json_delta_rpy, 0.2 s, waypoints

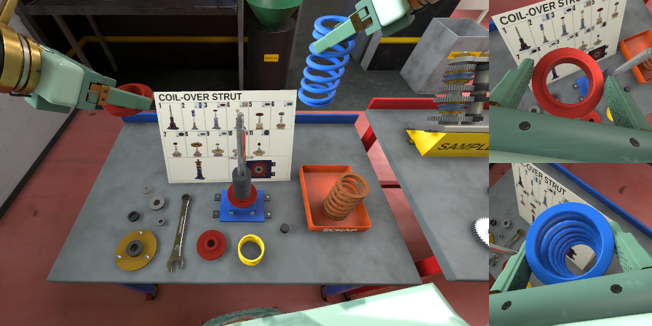R 542 -248 464, 52 47 -71, 67 -74 0, 81. L 486 129 427, 51 -50 -70, -71 -71 -1, 81. Base. Head -10 53. Camera 149 -14 642, 59 -10 -80, -17 -98 0

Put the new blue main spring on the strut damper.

{"right": {"position": {"x": -21.5, "y": 45.1, "z": 31.4}, "rotation": {"roll": 0.4, "pitch": -0.6, "yaw": 3.5}, "grip": 0.64}, "left": {"position": {"x": -0.8, "y": 0.6, "z": 0.4}, "rotation": {"roll": 0.0, "pitch": -0.1, "yaw": 0.0}, "grip": 0.65}, "base": {"forward": -0.1, "left": 0.0, "turn_left": 0.0}, "head": {"pan": 0.1, "tilt": 0.1}}
